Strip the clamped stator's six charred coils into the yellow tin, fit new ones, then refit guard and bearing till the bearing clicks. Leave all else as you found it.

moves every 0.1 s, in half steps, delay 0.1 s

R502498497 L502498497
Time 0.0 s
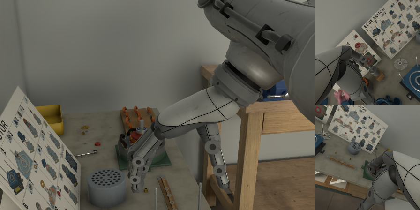C520 R554579477500600500400500504104t509490633i525612635m507613635r489613631e659496470 L510571366500600500600500496104t509510633i525388635m506387635r489387631e542519277

R503492499 L502492497
R503478499e496484502 L502478497e499484502
R504460498e496466502 L503462499e498466503
R502450497e495454504 L504452498e498456503
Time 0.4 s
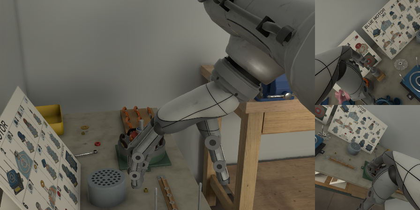C520 R554577477500600500400500504104t509490633i525612635m507613635r489613631e659495470 L509568366500600500600500496104t509510633i525388635m506387635r489387631e542518277

R502454497e493456503 L502454497e498458503
R501462498e492462504 L502462497e499462502
R502478497e494478506 L501480498
hold
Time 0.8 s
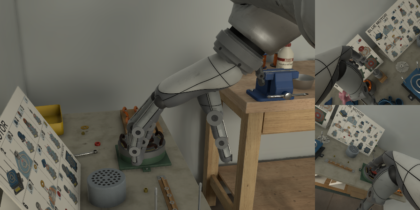C520 R554568477500600500400500504104t509490633i525612635m507613635r489613631e659486470 L510560365500600500600500496104t509510633i525388635m506387635r489387631e542509277

hold
R503498499
hold
hold
B501498500
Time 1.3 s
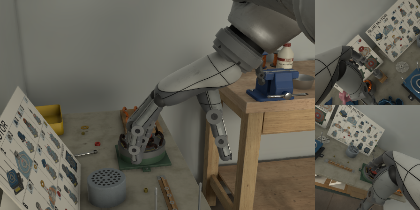C520 R554568477500600500400500504104t509490633i525612635m507613635r489613631e659485470 L509560366500600500600500496104t509510633i525388635m506387635r489387631e542508277

B503493499
B505486498
B507479498
B509473497
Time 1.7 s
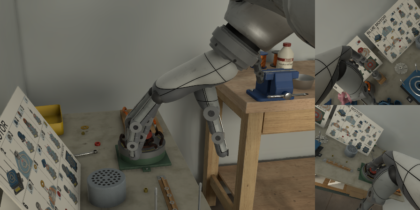C520 R553568481500600500400500505104t509490633i525612635m507613635r489613631e658485473 L508560369500600500600500495104t509510633i525388635m506387635r489387631e540508280

B511467496
B513462495
B515457495
B517452494
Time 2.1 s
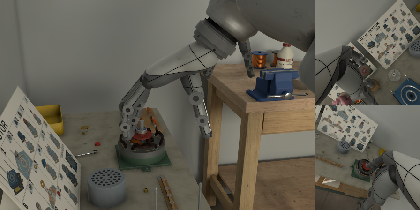C520 R551568497500600500400500506104t509490633i525612635m507613635r489613631e656485487 L505560386500600500600500494104t509510633i525388635m506387635r489387631e536508295

B518447494
B519443493
B521440493
B522437493
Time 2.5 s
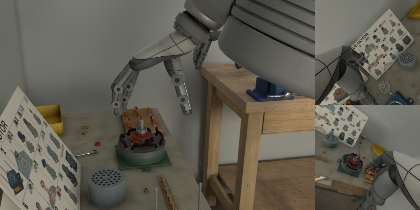C520 R547568522500600500400500508104t509490633i525612635m507613635r489613631e652485509 L499560412500600500600500492104t509510633i525388635m506387635r489387631e529508319

B522435492
B522434492
B523433492
B523433492
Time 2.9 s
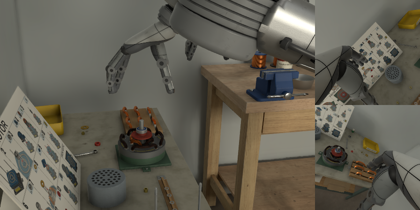C520 R543568552500600500401500510104t509490633i525612635m507613635r489613631e648485536 L492560443500600500599500490104t509510633i525388635m506387635r489387631e520508349

B523433492
B522435492
B522436493
B521439493
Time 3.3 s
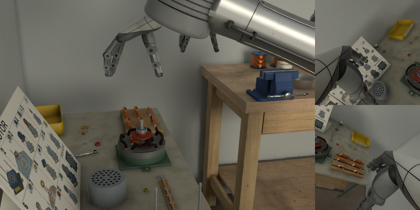C520 R540568583500600500401500512104t509490633i525612635m507613635r489613631e644485564 L486560476500600500599500488104t509510633i525388635m506387635r489387631e512508381

B520442493
B519446493
B517450494
B515454495
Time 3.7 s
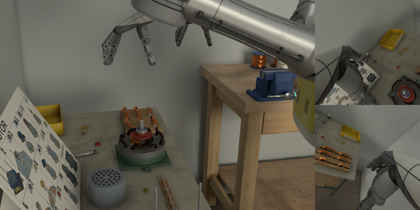C520 R537568610500600500401500514104t509490633i525612635m507613635r489613631e642485589 L482560503500600500599500486104t509510633i525388635m506387635r489387631e506508408

B514459495
B513465496
B510471496
B508477497
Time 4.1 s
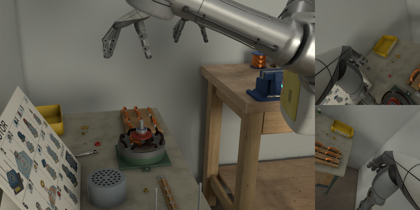C520 R536568628500600499401500516104t509490633i525612635m507613635r489613631e640485607 L479560522500600499599500484104t509510633i525388635m506387635r489387631e502508428

B506483498
B504490499
hold
hold
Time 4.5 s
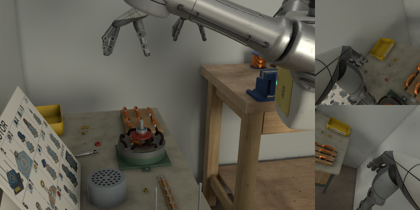C520 R536568635500600499401500516104t509490633i525612635m507613635r489613631e639485615 L478560529500600499599500484104t509510633i525388635m506387635r489387631e500508437

hold
L505498492
L508498484500498500500
L516494458500496500500
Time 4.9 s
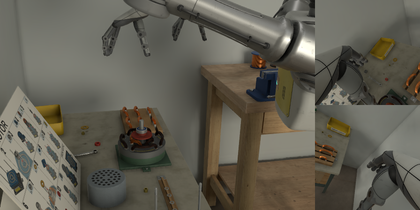C520 R536568634500600500401500516104t509490633i525612635m507613635r489613631e639485615 L479560528500600500599500484104t509510633i525388635m506387635r489387631e500508437

L526490428500492500500
L534486405500490500500
L539486394500490500500
L539486389498488499500
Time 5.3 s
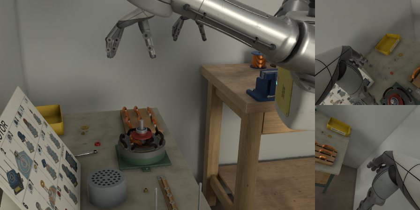C520 R536568634500600500401500516104t509490633i525612635m507613635r489613631e639485615 L484558513500600500599500490104t509510633i525388635m506387635r489387631e501505425

L539486389498488499500
L539486389498488499500
L542488389499488497500
L541488386499488497500
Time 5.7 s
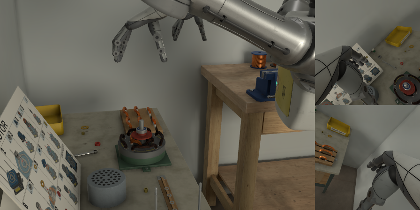C520 R536568634500600499401500516104t509490633i525612635m507613635r489613631e639485615 L491555490499600501600501498104t509510633i525388635m506387635r489387631e507503405

L540486388498490499500
L540486388497490498500
L540486388497488498500
L540488388498488499500e587502404
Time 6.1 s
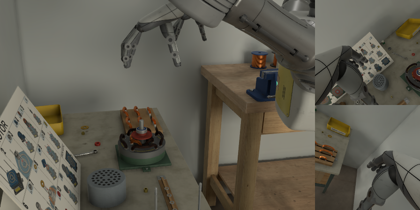C520 R536568634500600500401500516104t509490633i525612635m507613635r489613631e639485615 L499553467500600500600500506104t509510633i525388635m506387635r489387631e518503384

L540486388498488499500
L540486388499488497500
L540486388499488497500
L540488388498488499500
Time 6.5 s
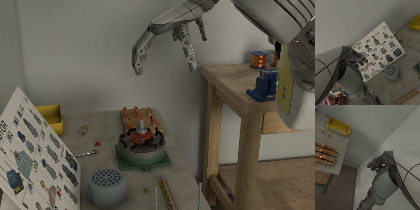C520 R536568634500600500401500516104t509490633i525612635m507613635r489613631e639485615 L507550444500600501599500514104t509510633i525388635m506387635r489387631e538505363

L540486392498488499500
L535488403498490499500
L530490422498492499500
L519494450
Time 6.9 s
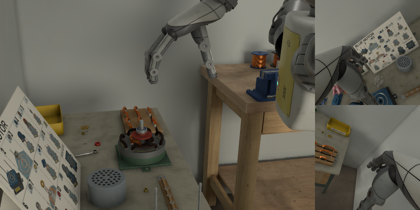C520 R536568634500600500401500516104t509490633i525612635m507613635r489613631e639485616 L514548423500600500598500522104t509510633i525388635m506387635r489387631e565511348

L508496477
L504498491500498500500
L503498492500498500500
hold
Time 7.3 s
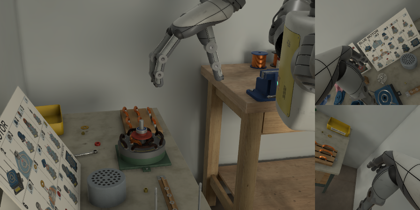C520 R536568634500600500401500516104t509490633i525612635m507613635r489613631e639485616 L515548418500600500597500523104t509510633i525388635m506387635r489387631e575513345

hold
hold
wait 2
Rr500499500
Rr499479500
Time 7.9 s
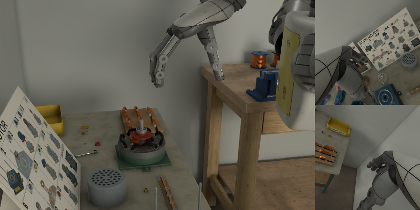C520 R536568634500600500401500516104t509490633i525612635m507613635r489613631e639485616 L515547417500600500597500524104t509510633i525388635m506387635r489387631e576513345

Ri501500500r499445485
Rr500437458
Rr501457444
Rr502486458
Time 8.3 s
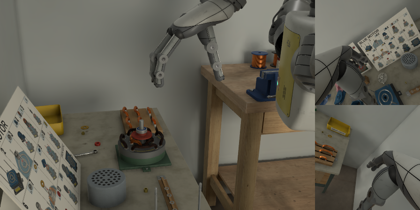C520 R536568634500600500401500516104t509490633i526612635m507613635r488549602e639485616 L516547417500600500597500524104t509510633i525388635m506387635r489387631e576513345

hold
hold
Rr500500498
R498498496499500502500r500500499
R487500491496498507500
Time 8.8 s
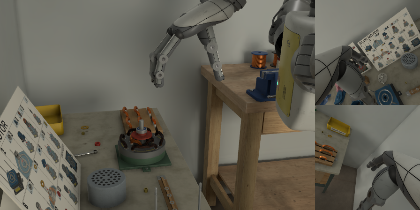C520 R536568634500600500401500516104t509490633i526612635m507613635r490543572e639485616 L515547417500600500597500524104t509510633i525388635m506387635r489387631e576513345

R473500482491496513500
R457500474487496520500
R442498464482496527500e490544541
R429496456479496532500e484556549
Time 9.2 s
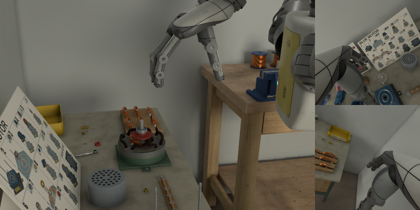C520 R530568631492599494401493514104t509490633i526612635m507613635r490543571e639490620 L516547417500600500597500524104t509510633i525388635m506387635r489387631e576513345

R417492448474496536500e475568556
R406488438470498538500
R399486431469500537500
R392484420470502535500
